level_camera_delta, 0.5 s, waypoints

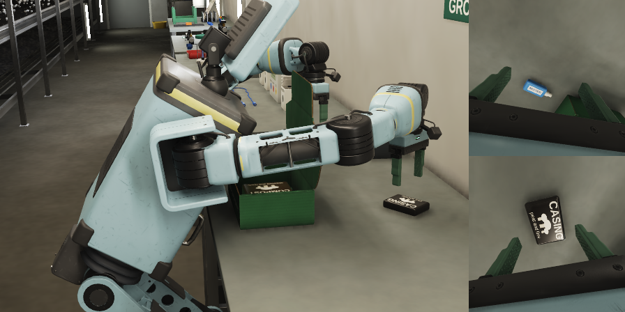R 430 545 1591, 0 100 -1, -74 0 -68, 88. L 230 478 1936, 0 100 -9, 32 -8 -94, 110. Base. Camera 635, -1 29 96, 100 3 0

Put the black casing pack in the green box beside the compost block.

R502576497500501500500 L500500500 B500500500
